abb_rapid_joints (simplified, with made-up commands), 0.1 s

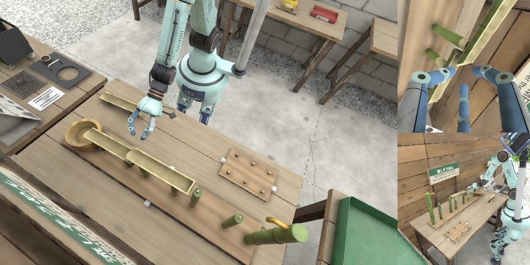R joints 8 14 133 -7 -26 14, 521 -61 243, 78 -6 -63, 61 -19 77, 34, tips 0 -25 147, 22 12 146, -21 12 146. Torso joints 277. Base. Camera 828 215 891, -53 -9 -84, -34 94 11
MoveAbsJ [7.6,13.7,133.4,-7.3,-26.3,13.7], v10, fine, tool0;
g_MoveTo 34.0;
Set_thumb [0.0,-25.3,146.5];
Set_index [21.8,12.4,146.2];
Set_middle [-21.3,12.4,146.3];
Set_torso [277.2];
Set_base [0.0,0.0,0.0];

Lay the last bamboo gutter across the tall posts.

MoveAbsJ [14.9,13.1,135.4,-20.0,-28.6,21.2], v600, fine, tool0;
g_MoveTo 33.8;
Set_index [21.9,12.4,146.2];
Set_middle [-21.3,12.5,146.3];
